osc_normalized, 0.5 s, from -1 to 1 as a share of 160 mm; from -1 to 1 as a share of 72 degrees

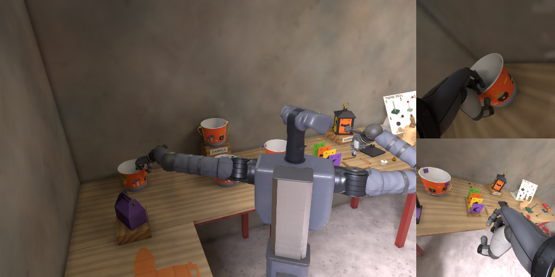R 462 -270 290, 9 20 -97, 100 -1 9, 15, tips 17 26 106, 17 68 108, 6 43 74, -10 41 66, -21 39 60. L 334 885 124, 2 26 -97, -9 -96 -26, 15, tips 17 -26 106, 17 -68 108, 7 -44 74, -10 -40 66, -21 -39 60. Base. Camera -1022 -19 1063, 85 30 -43, 29 -95 -7

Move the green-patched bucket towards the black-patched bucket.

[0.000, 0.000, 0.000, 0.000, 0.000, 0.000, 0.68, 0.000, 0.000, 0.000, 0.000, 0.000, 0.000, 0.000, 0.000, 0.000, 0.000, 0.000, 0.000, 0.000, 0.000, 0.000, -0.006, -0.004, -0.012, 0.000, 0.000, 0.000, 0.83, 0.000, -0.035, -0.003, -0.001, 0.032, -0.001, 0.000, 0.000, 0.000, 0.000, 0.000, 0.000, 0.000, 0.000, 0.000, 0.000, 0.000, 0.000]
